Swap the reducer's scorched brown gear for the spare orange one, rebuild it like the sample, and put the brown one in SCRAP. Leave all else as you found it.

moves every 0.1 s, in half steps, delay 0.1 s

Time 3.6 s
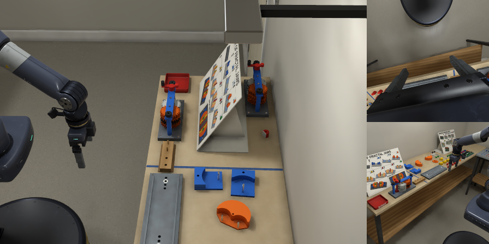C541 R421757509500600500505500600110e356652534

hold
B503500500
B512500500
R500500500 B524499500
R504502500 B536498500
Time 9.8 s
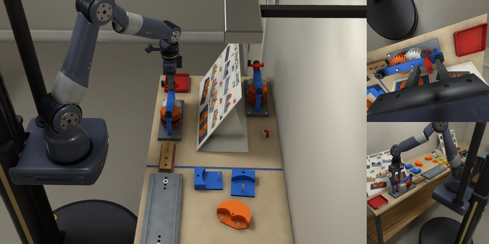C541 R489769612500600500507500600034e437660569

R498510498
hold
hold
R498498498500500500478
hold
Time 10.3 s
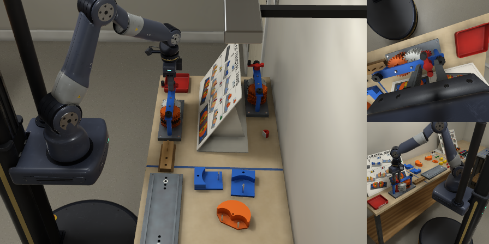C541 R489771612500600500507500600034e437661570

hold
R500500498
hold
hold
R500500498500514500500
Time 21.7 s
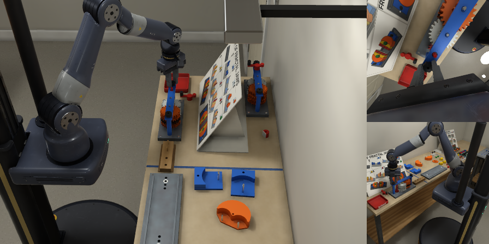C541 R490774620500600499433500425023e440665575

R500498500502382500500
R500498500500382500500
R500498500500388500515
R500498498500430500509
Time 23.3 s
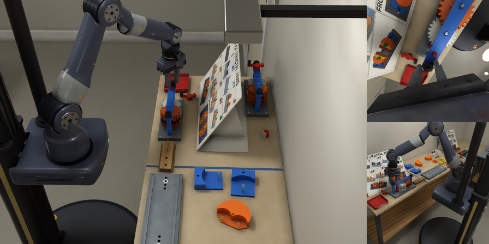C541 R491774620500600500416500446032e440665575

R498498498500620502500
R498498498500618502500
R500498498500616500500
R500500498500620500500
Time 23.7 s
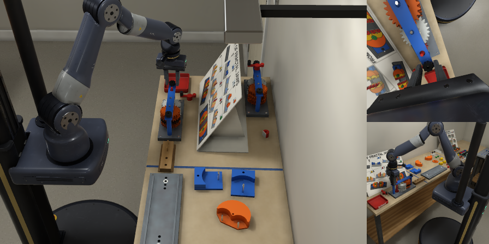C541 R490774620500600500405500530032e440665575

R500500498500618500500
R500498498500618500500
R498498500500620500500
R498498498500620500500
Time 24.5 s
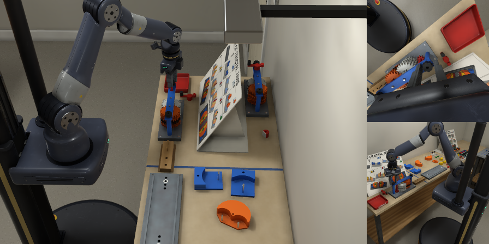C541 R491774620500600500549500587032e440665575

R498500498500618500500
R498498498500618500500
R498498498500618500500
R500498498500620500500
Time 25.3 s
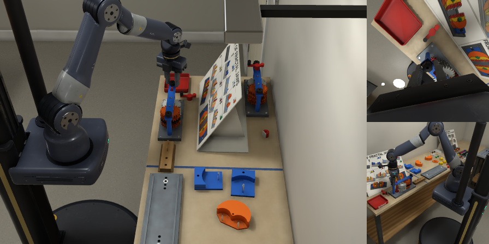C541 R491774620500600500584500446032e440665575

hold
R500500498500498500487
hold
hold
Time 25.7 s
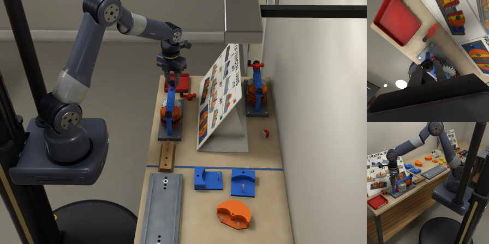C541 R491774620500600500584500446028e440665575

R500498498
R500498498500492500500
R500498498500452500494
R500498498500408500500
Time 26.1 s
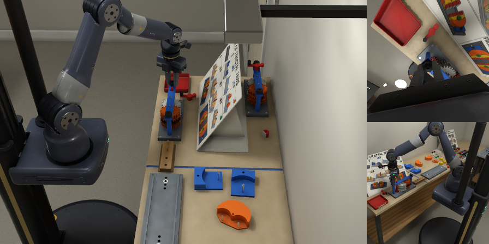C541 R490774620500600500588500452024e440665575

R500498498500386500500
R500498498502380498500
R500498498502380498500
R502498498500380500500
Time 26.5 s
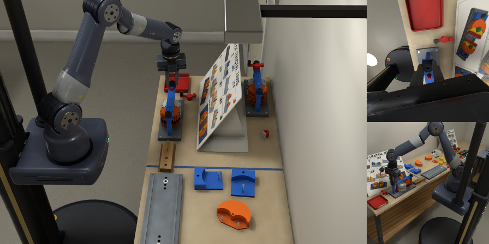C541 R490774620500600500594500533023e440664575

R502498498500382500500
R502498498500382498500
R502498498500382498500
R500498500500382498500
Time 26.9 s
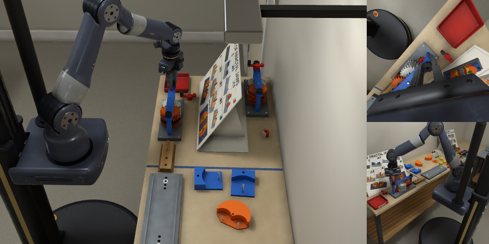C541 R490774620500600500544500590023e440665575

R500498500500382500500
R500498500500380500500
R500498498502382500500
R500498498502380500500
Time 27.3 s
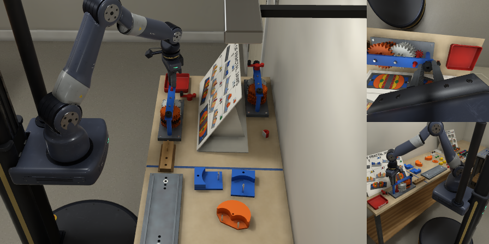C541 R490774620500600500459500591023e440665575

R500498498502380498500
R500498498502380498500
R500498498500382500500
R500498498500380500500
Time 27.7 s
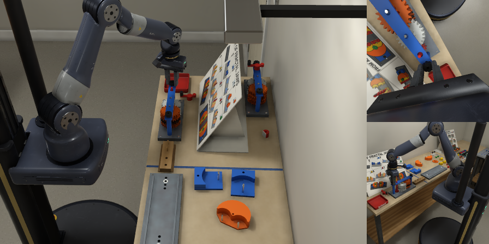C541 R490774620500600500403500526023e440664575

R500498498500380498500
R502498498500382498500
R502498498500382498500
R502498498500382498500
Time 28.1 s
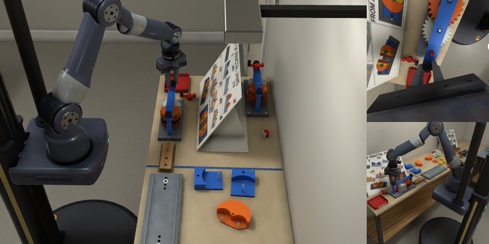C541 R490774620500600500419500441023e440665575

R502498498502382498500
R502498500502380498500
R502498500502382498500
R502498500502390498514
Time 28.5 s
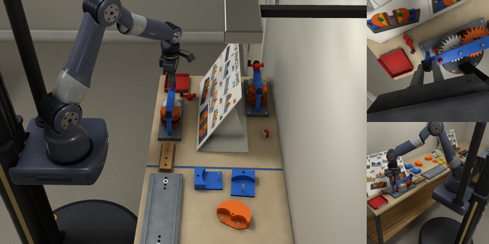C541 R490774620500600500505500400023e440665575

R502498500502430498509
R500498498500474500500
R498498498500496500500
R498498498500508500500
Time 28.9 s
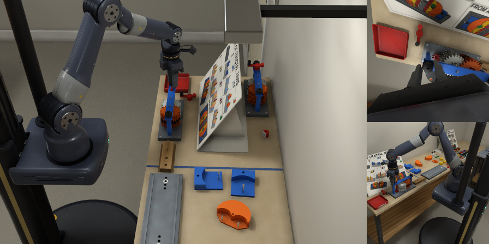C541 R491774620500600500546500411032e440665575

R498498498500550500500
R498500498500594500500
R498500498500614500500
R498498498500620500500
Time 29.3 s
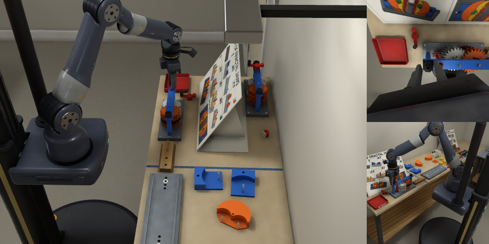C541 R490774620500600500501500400032e440665575

R500498498500618500500
R500498498500618500500
R500500498500618500500
R498500498500620500500
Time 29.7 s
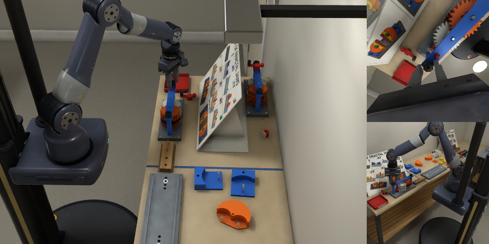C541 R491774620500600500431500428032e440665575

R498500498500620500500
R500498498500618500500
R500498498500618500500
R498498498500618500500
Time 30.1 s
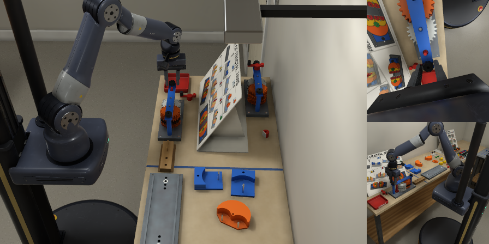C541 R491774620500600500402500519032e440665575

R498498498502618500500
R500498498502618500500
R500498498500620502500
R498500498500618502500
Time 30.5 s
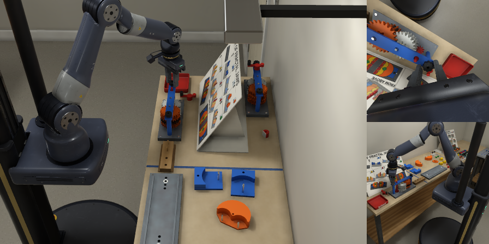C541 R491774620501600500443500582032e440664575

R498500498500620500500
R500498498500618500500
R500498500500618500500
R500500498500620500500
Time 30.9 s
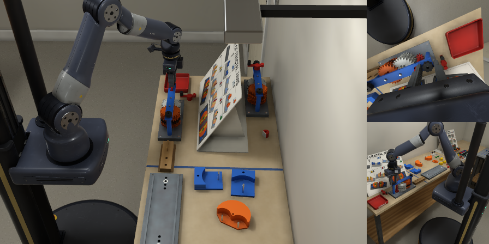C541 R491774620500600500538500592032e440665575

R498500498500618500500
R498498498502618500500
R498498498502618500500
R500498498500620500500
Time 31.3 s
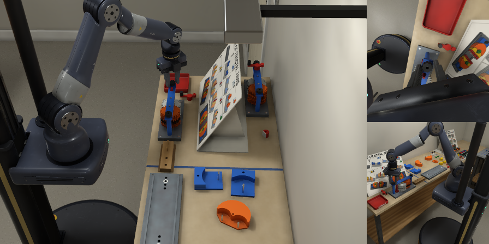C541 R491774620500600500592500540032e440665575

R500498498500620500500
R498500498500610500500
R498500498500570500500
hold
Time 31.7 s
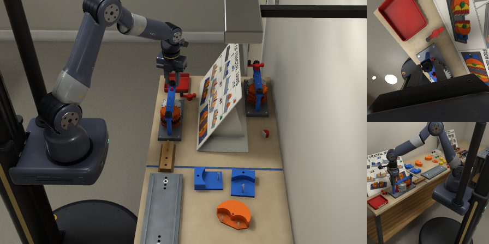C541 R491774620500600500590500456032e440665575

hold
hold
R500498498500500500487
hold
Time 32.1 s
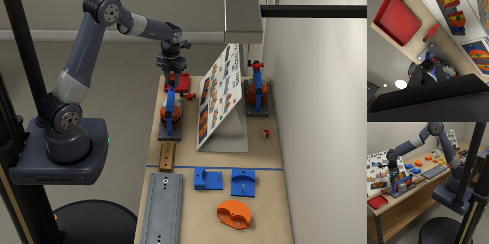C541 R491774620500600500584500446032e440665575

hold
R500498498
hold
R500498498500500500495
R500498498500474500500
R500498498500426500500
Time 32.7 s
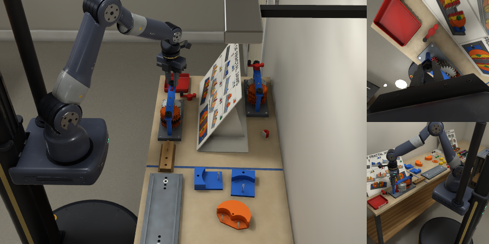C541 R490774620500600500584500446023e440665575

R500498498500392500500
R500498496500382500500
R500498496500382498500
R502498496502380500500
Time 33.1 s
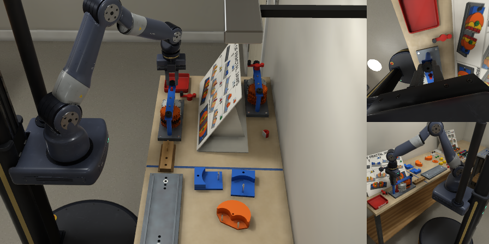C541 R490774620500600500598500522023e440665575

R502498498500378500500
R502498498500380498500
R502498498500380498500
R502498498500380498500
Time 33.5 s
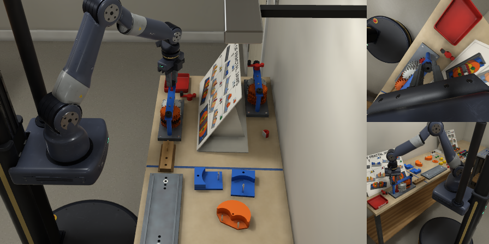C541 R490774620500600500554500584023e440665575

R504498498502380498500
R504498498502382498500
R504498500502382498500
R502498500502380498500
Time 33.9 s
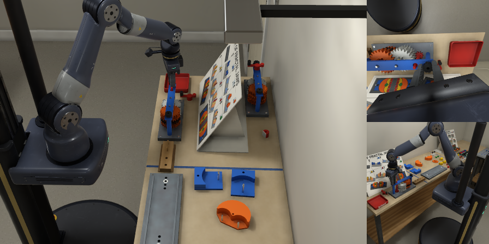C541 R490774620500600500470500595023e440665575

R502498500502378498500
R502498500502378498500
R502498500502382498500
R502498500502380498500
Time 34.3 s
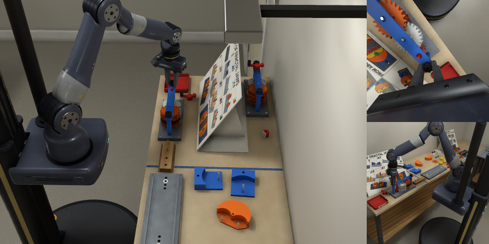C541 R490774620500600500407500537023e440665575

R502498502502380498500
R500498502500382498500
R500498500500380498500
R500498500502380500500
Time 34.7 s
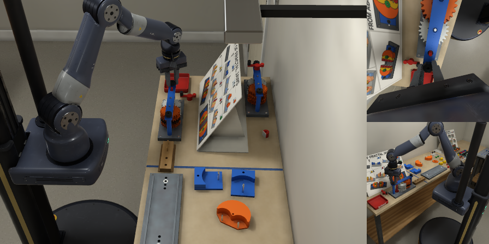C541 R490774620500600499413500451023e440665575

R500498500502380500500
R500498500502382500500
R500498500502382500500
R498498500502382498500
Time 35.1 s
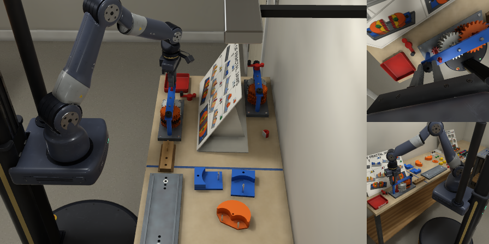C541 R491774620500600500494500400023e440665575

R498498498502408498514
R498498498502454500509
hold
R500498498
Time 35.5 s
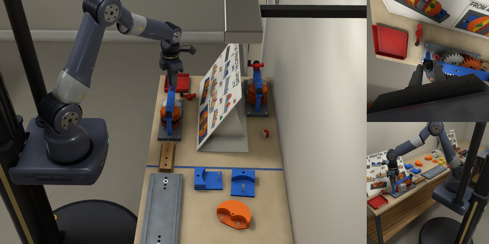C541 R490774620500600500545500411032e440664575

R500498498500526500500
R500498498500574500500
R498498498500606500500
R498498498500618500500
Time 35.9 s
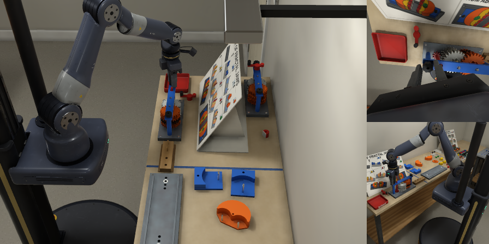C541 R491774620500600500523500403032e440664575

R498498498500620500500
R500498498500620500500
R500498498500618502500
R500498498500620502500
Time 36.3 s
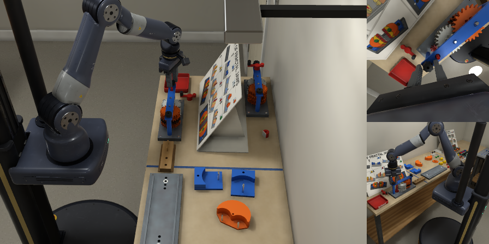C541 R490774620501600500439500420032e440664575

R500498498500620500500
R498498500500620500500
R498498500500618500500
R498500498500616500500
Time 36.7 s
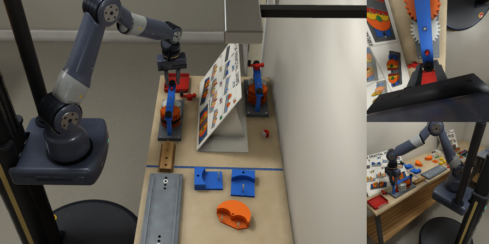C541 R491774620500600500400500498032e440664575

R500500498500620500500
R500498498500618500500
R498498498500618502500
R498498498502618500500
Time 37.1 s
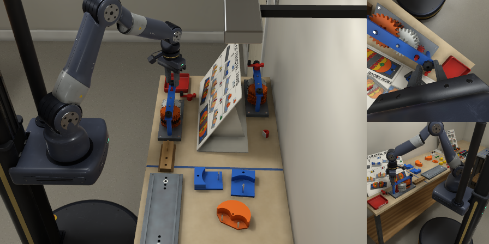C541 R491774620500600499443501582032e440665575

R500498498500618500500
R500498498500620500500
R500498498500618500500
R498498498502618500500
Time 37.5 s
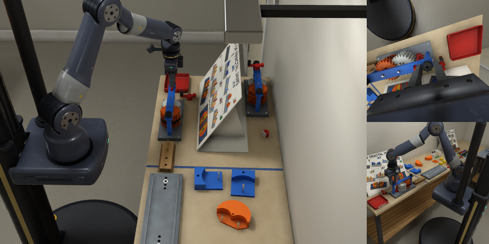C541 R491774620500600500517500598032e440665575

R498498498502618500500
R498498498500620500500
R500498498500618500500
R500498498500618500500
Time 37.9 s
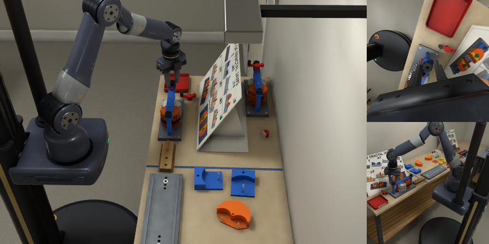C541 R490773620500600500587500549032e440664575

R498498498500618500500
R498498498500620500500
R498500498500592500500
R500500498502544500500
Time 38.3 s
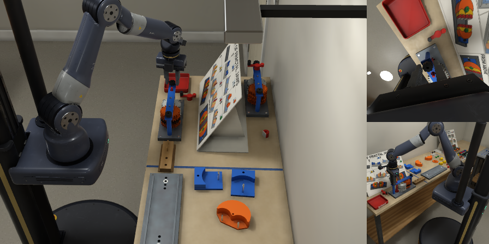C541 R490773620500600500589500455032e440664575

hold
hold
R498498498500500500500
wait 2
R500498498500500500487
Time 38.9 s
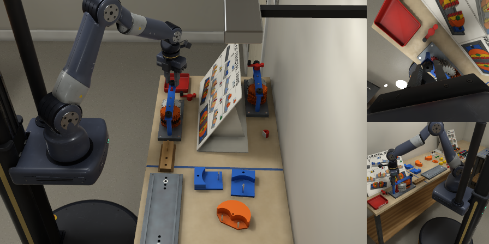C541 R490773620500600500584500446032e440664575

hold
hold
hold
R500498498500474500500
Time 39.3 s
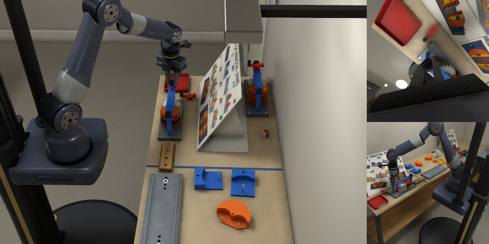C541 R490773620500600500584500446024e440664575

R500498498500426500493
R500498498500392498504
R500498498500384498500
R500498498500382500500
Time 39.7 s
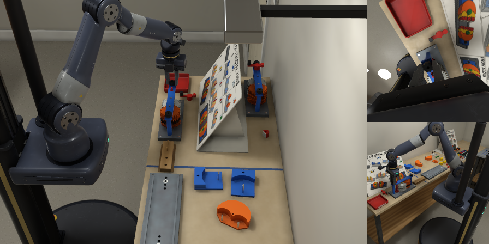C541 R490773620500600500599500490024e440664575

R502498498500380500500
R502498498500382498500
R502498498500380498500
R502498498500380498500
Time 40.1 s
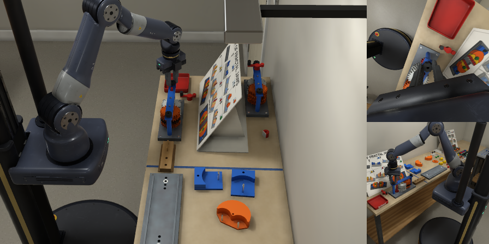C541 R490773620500600500563500577024e440664575

R502498498502382498500
R502498498502380500500
R502498500500382498500
R502498500500382498500
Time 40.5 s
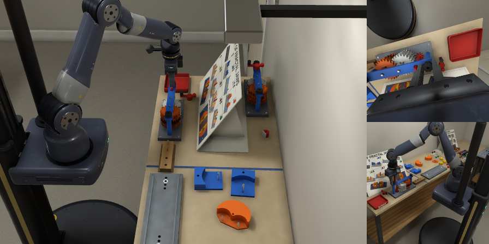C541 R490773620499600500491500600024e440664575

R502498500502382498500
R502498500502382500500
R502498500500380498500
R500498498500382498500
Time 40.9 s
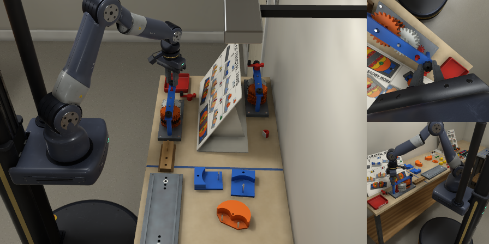C541 R490773620500600500417500556024e440664575

R500498496500382500500
R500498496500380500500
R502498496500380498500
R502498496500382498500
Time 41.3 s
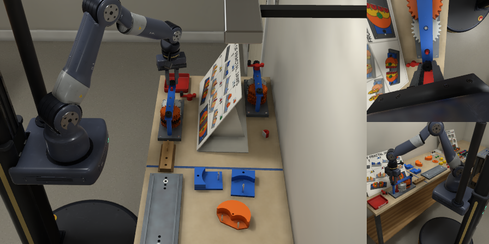C541 R490773620500600500404500471023e440664575

R502498498500382498500
R502498498500382498500
R504498498500382498500
R504498498502380500500
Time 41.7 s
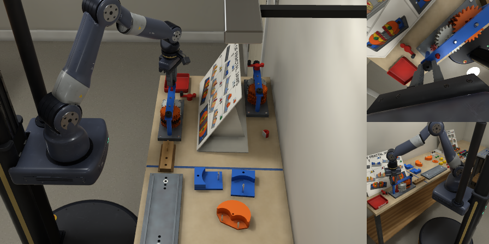C541 R490773620500600500472500404023e440664575

R504498498502382498500
R504498500502408498515
R504498500500454498509
hold
